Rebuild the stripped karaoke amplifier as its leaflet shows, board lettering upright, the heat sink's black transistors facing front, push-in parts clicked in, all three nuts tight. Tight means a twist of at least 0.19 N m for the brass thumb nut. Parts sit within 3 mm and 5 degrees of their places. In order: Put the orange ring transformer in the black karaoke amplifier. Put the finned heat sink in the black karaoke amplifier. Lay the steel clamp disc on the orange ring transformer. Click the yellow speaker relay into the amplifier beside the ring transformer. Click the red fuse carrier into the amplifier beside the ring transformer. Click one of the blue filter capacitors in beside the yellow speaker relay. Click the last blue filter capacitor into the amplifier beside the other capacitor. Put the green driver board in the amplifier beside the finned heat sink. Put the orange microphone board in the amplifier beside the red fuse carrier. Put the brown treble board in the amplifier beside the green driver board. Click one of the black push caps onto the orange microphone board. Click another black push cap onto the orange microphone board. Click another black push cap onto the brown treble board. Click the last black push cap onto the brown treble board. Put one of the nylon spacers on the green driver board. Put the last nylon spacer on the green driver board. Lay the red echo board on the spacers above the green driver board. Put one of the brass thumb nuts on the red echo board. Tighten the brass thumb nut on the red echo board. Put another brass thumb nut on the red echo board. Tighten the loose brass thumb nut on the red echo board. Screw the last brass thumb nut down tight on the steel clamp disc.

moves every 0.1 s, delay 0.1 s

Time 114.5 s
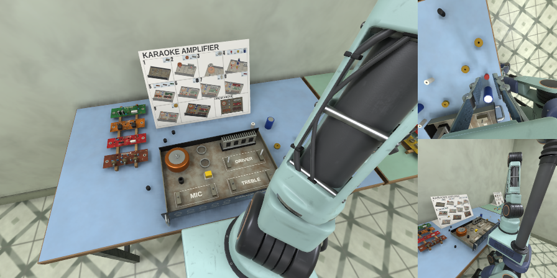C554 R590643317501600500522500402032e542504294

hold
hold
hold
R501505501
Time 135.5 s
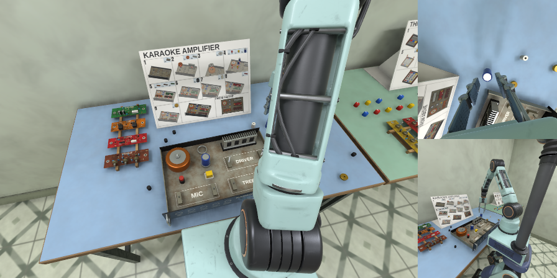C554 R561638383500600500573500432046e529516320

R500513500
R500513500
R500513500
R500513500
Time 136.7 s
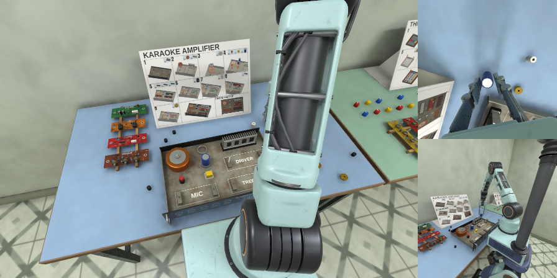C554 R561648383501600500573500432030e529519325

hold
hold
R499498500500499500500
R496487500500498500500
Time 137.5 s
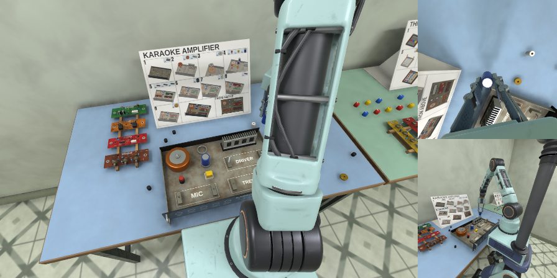C554 R552638382500600501578500437028e526515319

R447489493499490500500
R448492490499490500500
R448493484500491501500
R450495478500491501500
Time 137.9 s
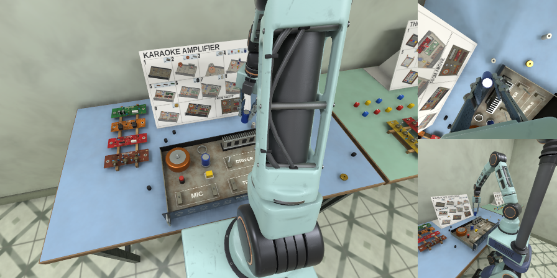C554 R530633378501600500586499449028e518509311

R453497473500490501500
R456498469499490500500
R458498467499491500500
R457500466499491501500
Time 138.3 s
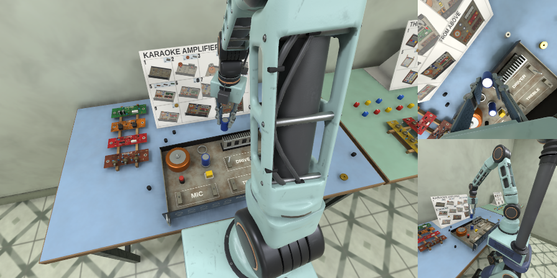C554 R509632366501600501593499462028e513505301

R459503467499491501500
R465511472500491500500
R474518479500493500500
R485519488499495501500
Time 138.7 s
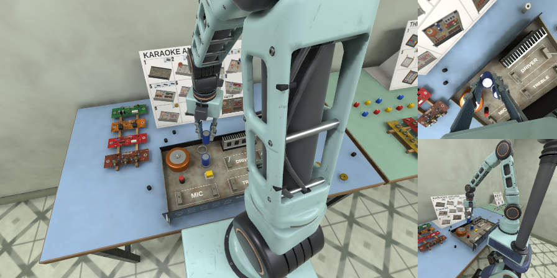C554 R492635353501600501597499475028e510502294

R495514495
R500508499
hold
R500500500
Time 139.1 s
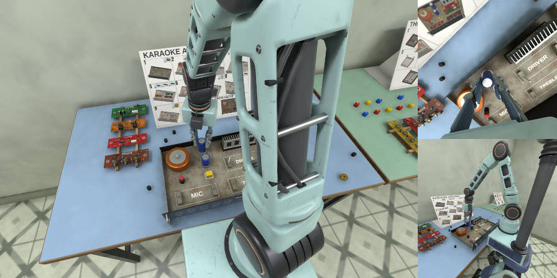C554 R490641351500600500597500478028e507504297

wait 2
R500501500
R500503500
R500503500
R500503500
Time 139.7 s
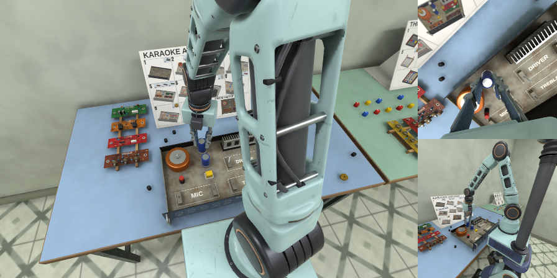C554 R490641351500600500597500478028e507504297

R500503500
R500503500
R500504500
R500505500
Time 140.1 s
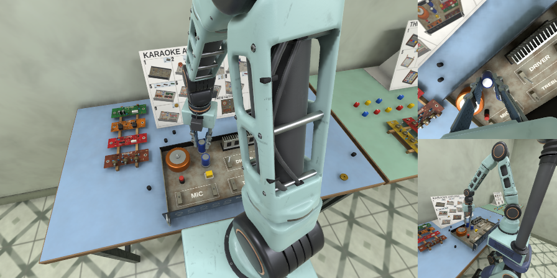C554 R490643351500600500597500478028e507505298

R500506500
R500506500
R500505500
R500507500
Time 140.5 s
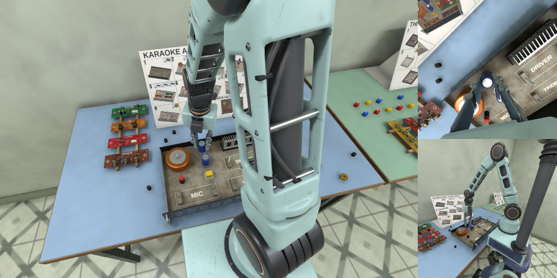C554 R490645351500600500597500478028e506505300

R500509500
R500510500
hold
R500501501
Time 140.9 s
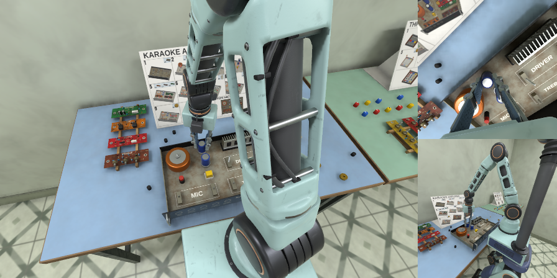C553 R490645352500600501597500477028e505506301

hold
hold
hold
hold
hold
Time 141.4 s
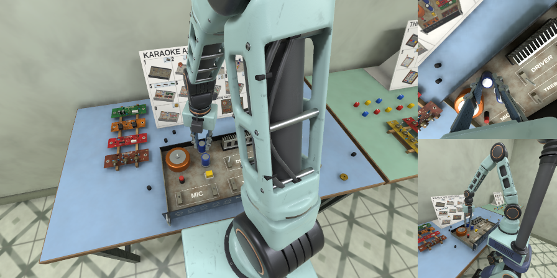C554 R490645351500600500597500477028e506505300

R500500500
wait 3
R500500500500500500510
R500500500500500500508
hold
hold
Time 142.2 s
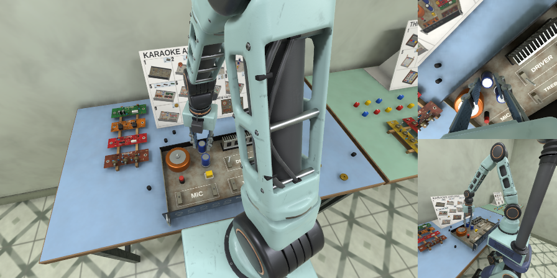C554 R490645351500600500597500477036e506505300

R500499500
R500489500
R499476500500501500500
R493463503499507500500
R485457508497514500500
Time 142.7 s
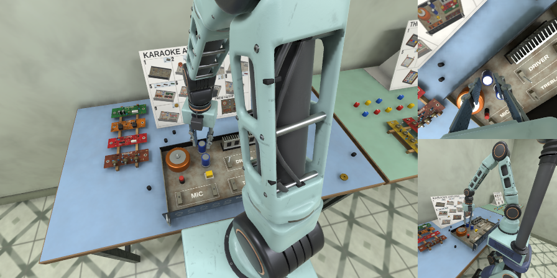C554 R490640351500600500597500477036e508504296

R471466514497518501500
R459481520497518501537
R453493523496518501500
R451499524497518502500
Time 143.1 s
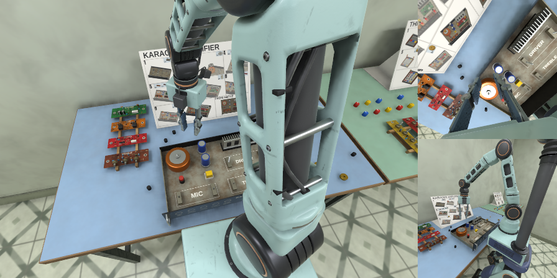C554 R478625357498600497589500454038e506503294

R451502524498518503500
R450504524498518503500
R450506524498518503500
R451508524498518503500
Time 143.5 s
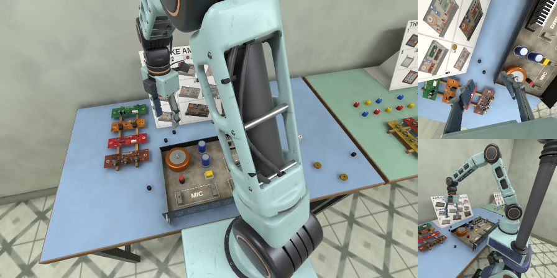C554 R457625368494600493573500432073e494511305

R452511524499518503500
R453514524499518504500
R452515524499518504500
R453516524499518504500
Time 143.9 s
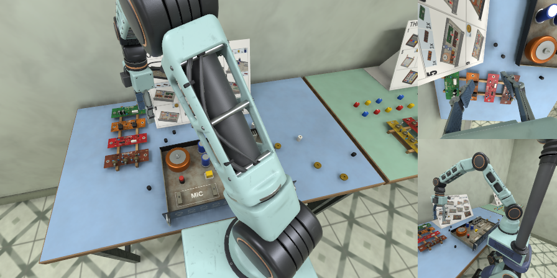C554 R436630379489599492552499415073e483523315

R455517526500517504500
R457516529500517504500
R464516534500514504500
R474515538501510503500
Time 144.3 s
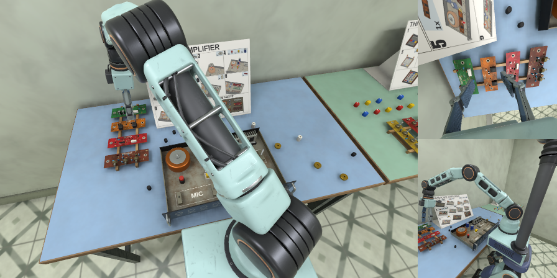C554 R416636390483598494528499404074e472540324

R486511534
R494507525501502501500
R499504515
hold
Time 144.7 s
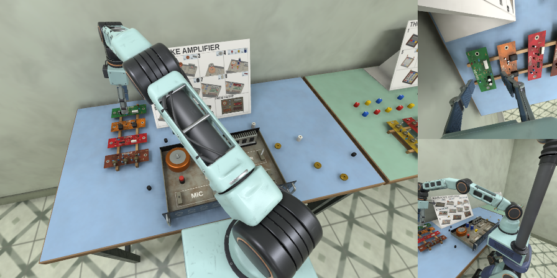C554 R409641403481598496519499402073e470560334

hold
hold
R500505501501500501500
R500511501
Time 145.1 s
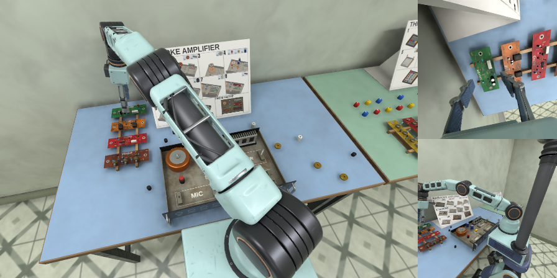C554 R409642405480598496519500402073e470561335

R500513500500500501500
R500514500
R500514500
R500514500
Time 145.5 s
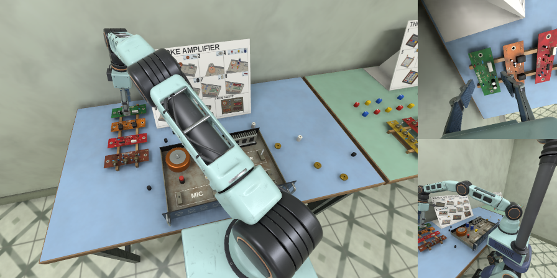C554 R409647405479598496519500402073e470562335

R500511500
R500506500
hold
hold
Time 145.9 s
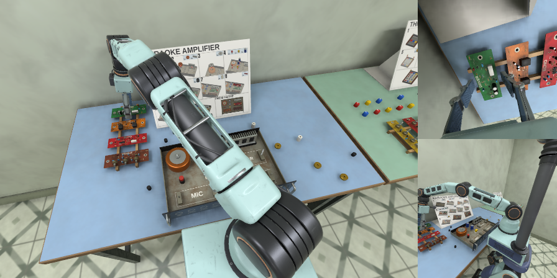C554 R409651405479598496519501402074e469564335

R500500500500500500460
R500501500500500500460
R500501500500500500460
R500500500500500500460
R500500500500500500460
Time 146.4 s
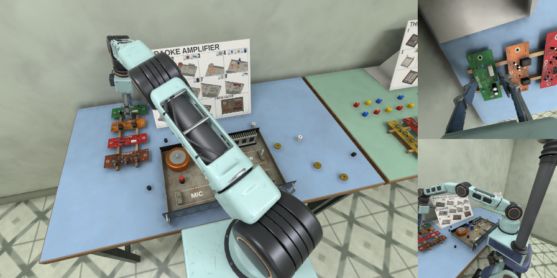C554 R409652405479598497519501402057e469564335

R500500500500500500490
R500493498500500500490
R500481495500500499490
R501472485
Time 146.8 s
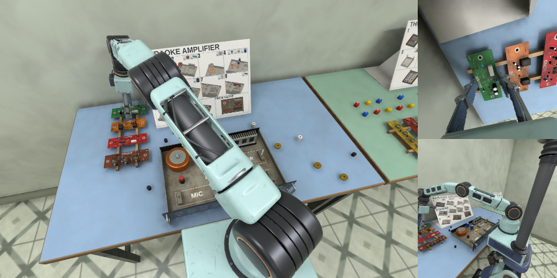C554 R409651404479598496519500402057e470563335

R501471469
R504476457
R511482452
R522489456
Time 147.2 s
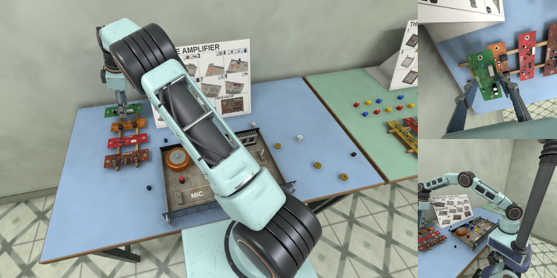C554 R409639393479598497519501402057e470544325

R533493463499499499500
R542496472
R548498479
R551499483
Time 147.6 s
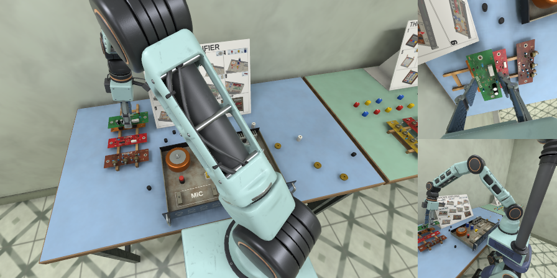C554 R422636376479598498519502402057e478525313

R551500485499499499500
R551500485
R550500485
R551500485499499499500
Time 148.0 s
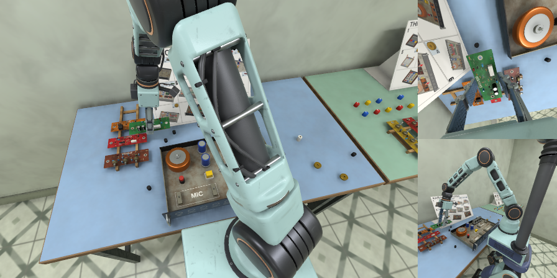C554 R444636369479598497520501402057e490514308

R551499485
R551499485
R550499485
R550500485
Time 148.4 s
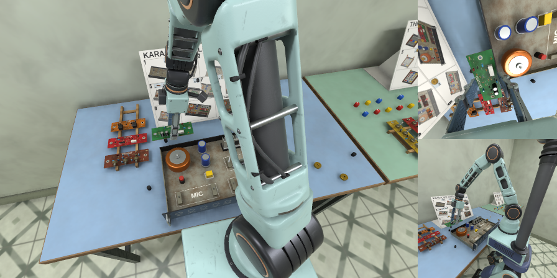C554 R466635362479598497521501402057e501508303

R550500485
R551499485499499499500
R550499485
R550500484
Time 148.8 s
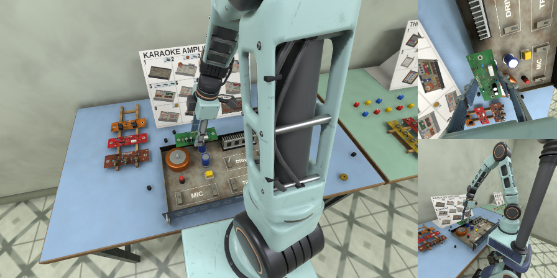C554 R488635355479598496521501402057e510503297

R550500485
R550499485500499500500
R550499485
R547501486
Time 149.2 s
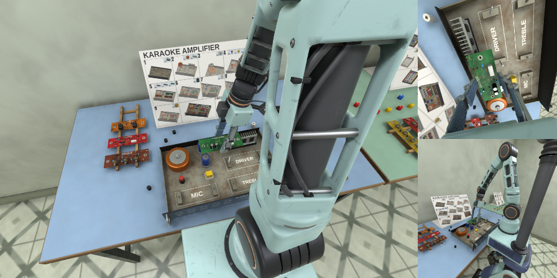C554 R510635347479598496522501402057e518501292

R542504487
R532505491
R519507495
R508506497
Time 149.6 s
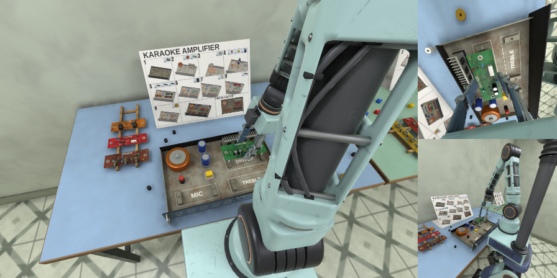C554 R528636342479598496522501403057e523501292

R502503499
R500500500500499499500
hold
hold
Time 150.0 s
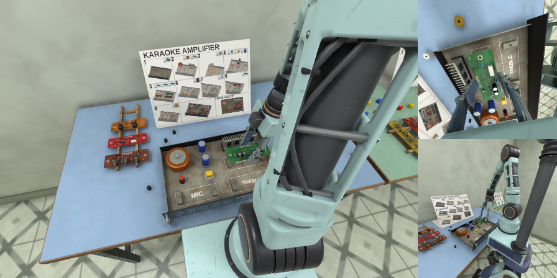C554 R531638341480598496523500403057e523501293

R500501500
R501502500500501501500
R501503500
R500503500
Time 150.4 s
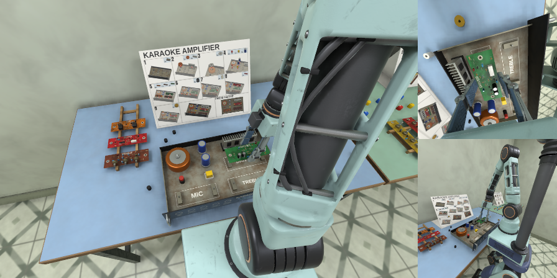C554 R531638341480598496523500403057e523501294

R500504500
R500504500
R500504500
R500505500
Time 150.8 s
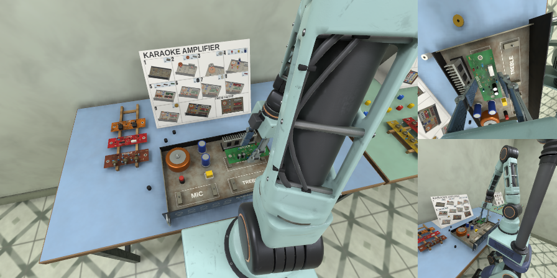C554 R531640341479598496523500403057e523502295

R500505500
R500505500
R500505500
R500506500
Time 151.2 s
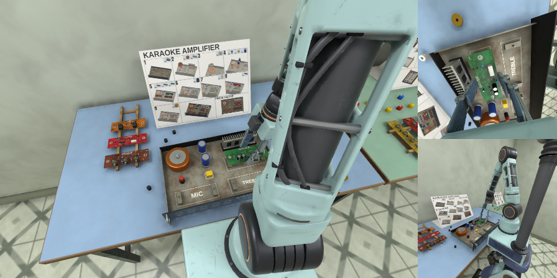C554 R531642341479598496522500403057e523503298

R500506500
R500505500
R500505500
R500506500
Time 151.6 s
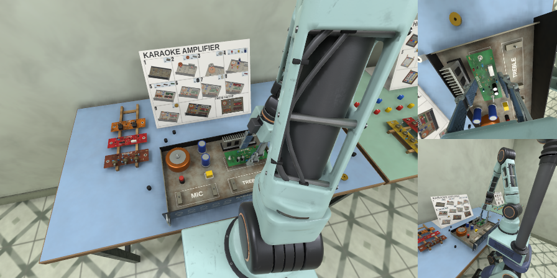C554 R531645341479598496522501403057e524504300

R500506500
R500505501
R501505500
R501505500
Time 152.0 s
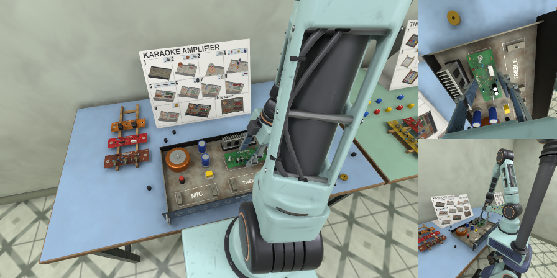C554 R531647341479598496523500403057e524505303

R500505500
R500504500
R500502500
hold
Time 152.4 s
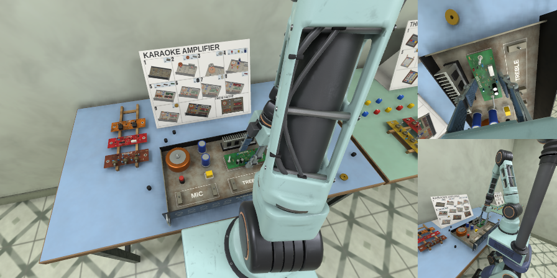C554 R531649341479598496522501403057e524506304

hold
R500500500
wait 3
R500500500500500500510
R500500500500500500508
hold
hold
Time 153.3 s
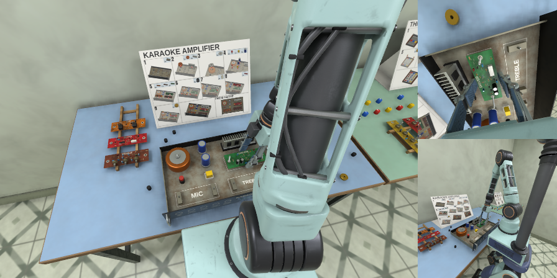C554 R531649341479598496522501403063e524506304

R500496500
R500485500500500499500
R496472502
R485463505500500498500
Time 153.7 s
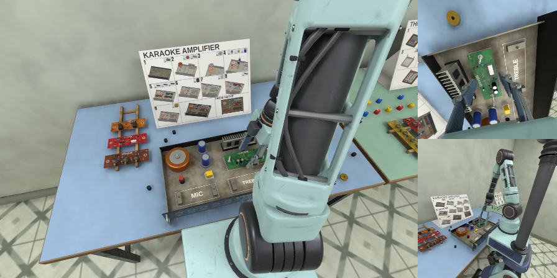C554 R531646341480598496522501403065e524504301

R473463509500500498500
R461474513500500498500
R453487517500501498500
R449495518500501498500
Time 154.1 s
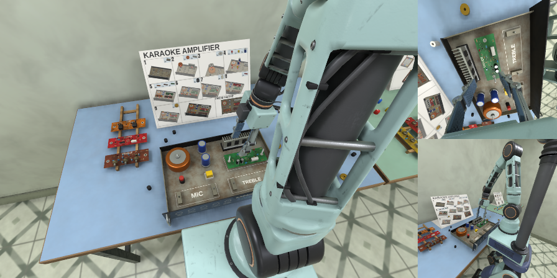C554 R520632345483598497522501403065e520500288

R448498518500500498500
R448499518501500498500
R447499518501500498500
R448499518501501499500
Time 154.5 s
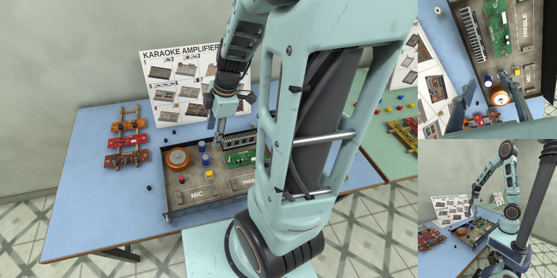C554 R498630353487599497522500402065e513501292

R448500518501501499500
R449501518501500499500
R449503517501500498500
R449505518
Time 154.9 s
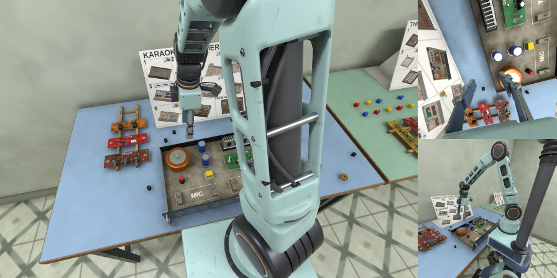C554 R475630361490599497521499402065e503505299

R449507518501500499500
R449508518501501498500
R449509517501501498500
R449510518502500499500
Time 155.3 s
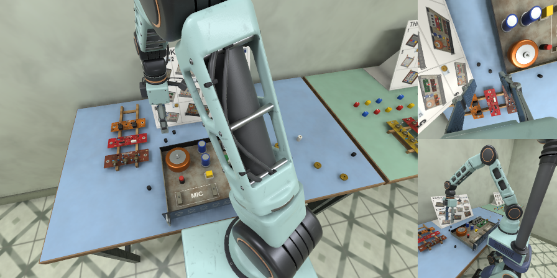C554 R452633369494600498520499402065e489514306

R449510518502500499500
R450509518501500498500
R450510518501500498500
R454511516501501499500
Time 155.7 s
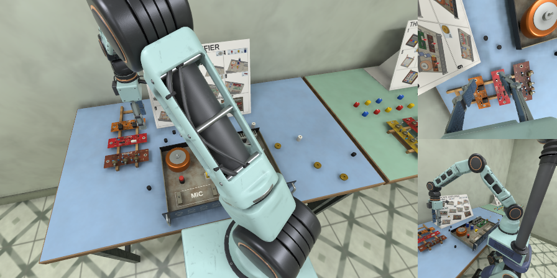C554 R430637378498600499520499402065e475527314

R461512514501501499500
R474512510
R485511506
R493505503501500501500
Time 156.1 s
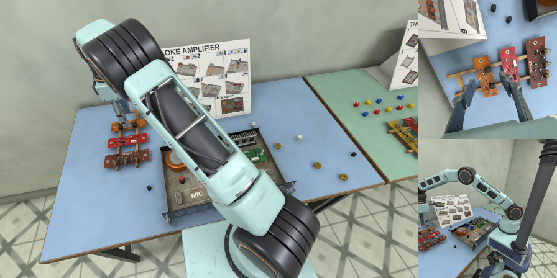C554 R414642383501600499519499402065e465543319

hold
hold
R501500500
hold
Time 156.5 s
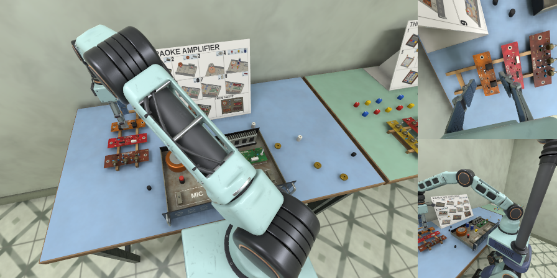C554 R412643384500600500519500402065e464545320

R500502500
R500506500
R500511500
R500512500
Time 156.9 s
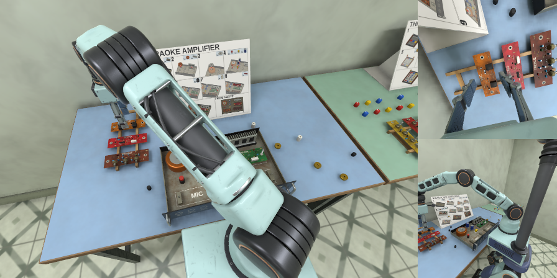C554 R412644384500600500519500402065e463545320

R500512500
R500512500
R500512500
R501508500
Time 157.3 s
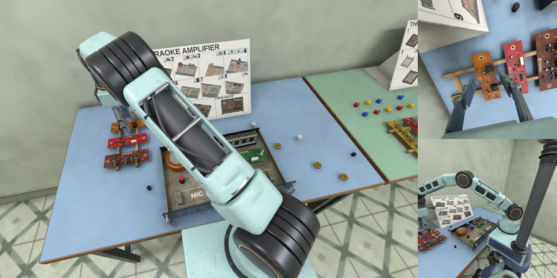C554 R412650384500600500519500402065e463548321

R500504500
hold
hold
R500500500501500500460
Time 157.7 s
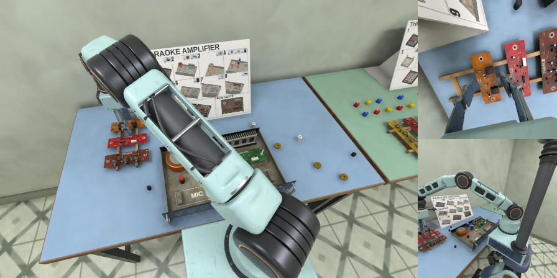C554 R412652384500600500519500402065e462549321

R500500500501500500460
R500500500500500500460
R500500501500500500460
R500501500500500500490
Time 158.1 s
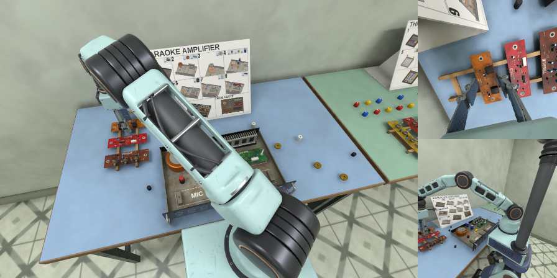C554 R412652384500600501519501402049e462548321

R500501500500500500490
R500494500500500500490
R500475500
R500462500
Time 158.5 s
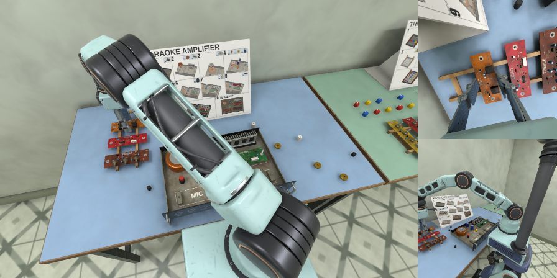C554 R412651384500600501519501402048e462548320

R501474500
R501494500499500499500
hold
R500500500
